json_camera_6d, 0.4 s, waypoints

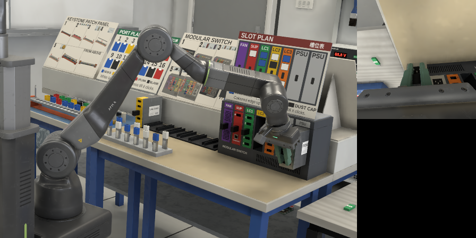R 324 125 1655, 24 80 55, -74 -21 64, 14. Base. Camera 574, 7 -97 -24
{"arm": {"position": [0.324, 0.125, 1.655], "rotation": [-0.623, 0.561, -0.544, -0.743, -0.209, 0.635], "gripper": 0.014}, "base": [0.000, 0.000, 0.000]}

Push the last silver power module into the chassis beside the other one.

{"arm": {"position": [0.364, 0.114, 1.699], "rotation": [-0.624, 0.571, -0.534, -0.740, -0.211, 0.639], "gripper": 0.000}, "base": [0.000, 0.000, 0.000]}
